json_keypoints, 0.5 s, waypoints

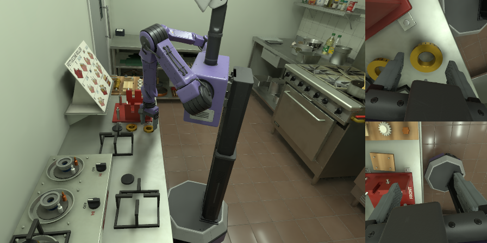R 386 -350 246, 0 0 -100, -87 -50 0, 94. L 335 43 42, 1 0 -100, -94 34 -1, 76. Base. Camera 8 1049 771, 11 -83 -55, -98 -19 9
{"right": {"points": [385.9, -350.6, 366.5, 435.6, -321.6, 246.8, 336.8, -378.6, 246.2]}, "left": {"points": [334.4, 43.4, 162.3, 290.2, 59.7, 42.0, 379.9, 26.7, 42.6]}, "base": [0.0, 0.0, 0.000]}

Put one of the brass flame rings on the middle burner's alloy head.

{"right": {"points": [386.0, -350.0, 366.6, 435.8, -321.1, 246.9, 337.0, -378.0, 246.3]}, "left": {"points": [335.4, 43.6, 140.2, 289.8, 60.2, 20.6, 379.4, 27.3, 19.9]}}
